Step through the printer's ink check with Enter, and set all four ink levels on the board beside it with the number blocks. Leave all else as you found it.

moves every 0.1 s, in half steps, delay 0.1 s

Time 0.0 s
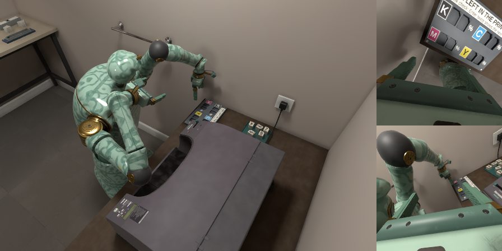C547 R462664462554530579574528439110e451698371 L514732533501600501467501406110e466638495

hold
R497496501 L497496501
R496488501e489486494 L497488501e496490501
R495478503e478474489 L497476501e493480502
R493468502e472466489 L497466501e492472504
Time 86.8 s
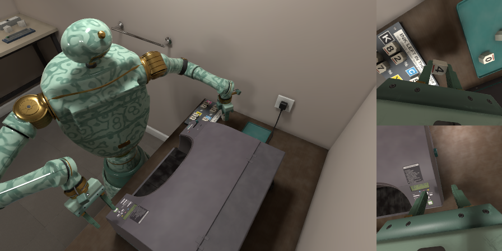C547 R431692325545584470445500417060e337661329 L547738484509600502533499406033e490683530

L395512506501436503500
L399518507499440502500
L410522506499446502500
L434528504499460502500
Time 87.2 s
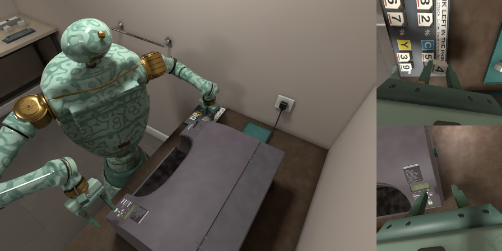C547 R431692325545585470445500417060e337661329 L526741486506600506572499430033e474684535

L460534502500474500500
L481534500
L494528500
hold
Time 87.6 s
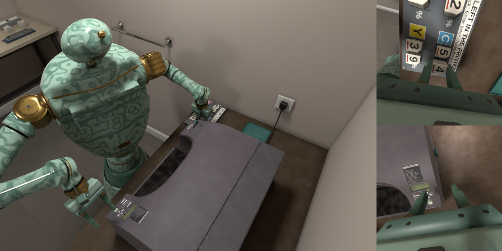C547 R431692325545585470445500417060e337661329 L518748486505600507582500443033e465687534

L500504500
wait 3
L500500500
L503502499500498500500
L503502499
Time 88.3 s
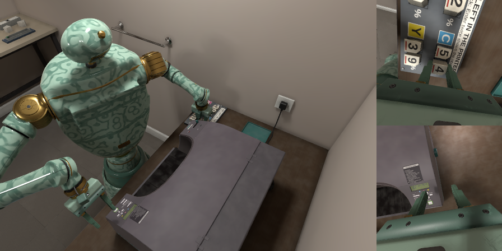C547 R431692325545584470445500417060e337661329 L518749486505600507582500443033e464687533

L503502499
L501506503
L502510507e494508494
L501514504e492510491
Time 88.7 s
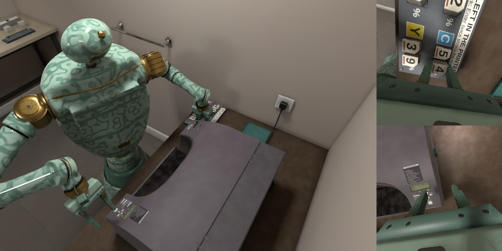C547 R431692325545584470445500417060e337661329 L519750486505600507582500443033e464688533

L498516499
L498514499
hold
hold
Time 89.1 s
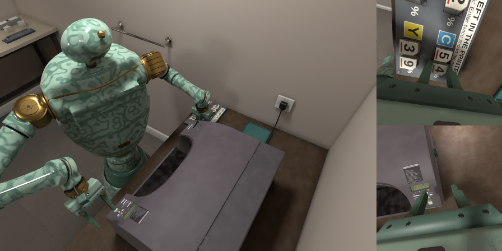C547 R431692325545584470445500417060e337661329 L519753486505600507582499443033e463690532

L500500500500500500510
L500500500499500502509
L500500500
L500500500500500500500
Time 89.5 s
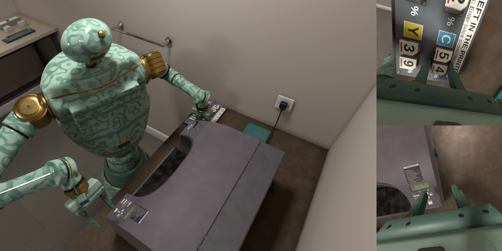C547 R431692325545585470445500417060e337661329 L519753486505600507582500443042e463690532

hold
hold
L500484500
L502468501
L506448500502500501500
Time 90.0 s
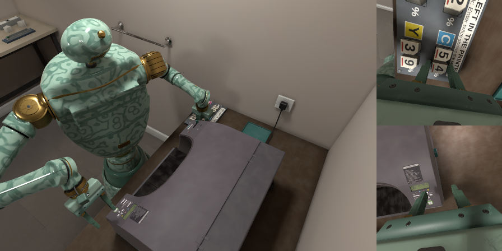C547 R431692325545584470445500417060e337661329 L519751486505600507582500443042e464689532

L513432498502500501528
L525420495
L535416495
L544426493e566458511
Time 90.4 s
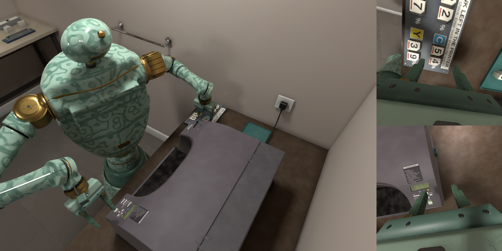C547 R431692325545584470445500417060e337661329 L523736486505600508582500443070e471682536

L549442493
L540462494
L528478497
L515490499
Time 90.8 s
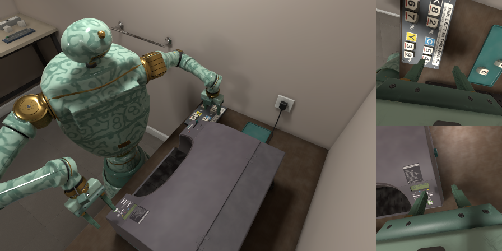C547 R431692325545585470445500417060e337661329 L531726484504600508582501443070e484674538

L504496499498500499500
hold
hold
hold
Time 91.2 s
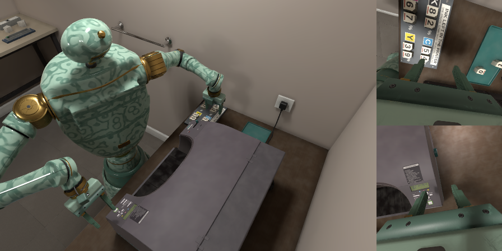C547 R431692325545584470445500417060e337661329 L533724484505600507583500444070e485674537

hold
hold
hold
hold
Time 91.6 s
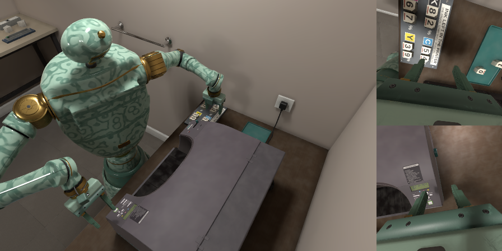C547 R431692325545584470445500417060e337661329 L533724484505600507582500443070e485674537

hold
hold
hold
hold
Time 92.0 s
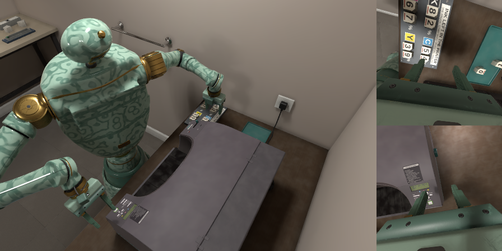C547 R431692325545584470445500417060e337661329 L533724484505600507582500443070e485674537

done
